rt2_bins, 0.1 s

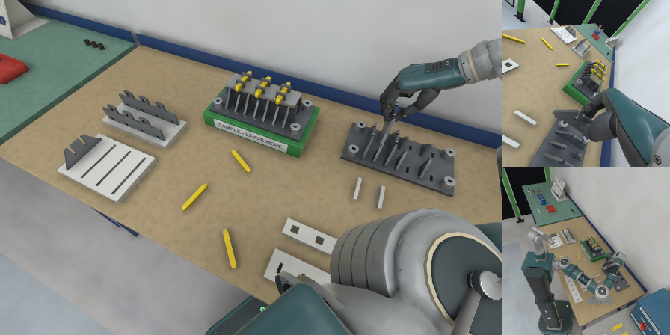R 245 -531 175, 7 1 -100, 86 51 7, 1, tips 15 39 124, 24 55 125, 7 54 125, -10 43 56, -22 42 51. Base. Head -35 56. Camera 108 -47 545, 46 -32 -83, -57 -82 0

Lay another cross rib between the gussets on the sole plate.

0 117 112 124 128 129 128 255 128 128 128 128 128 128 128 128 128 128 128 128 128 128 128 128 128 128 128 128
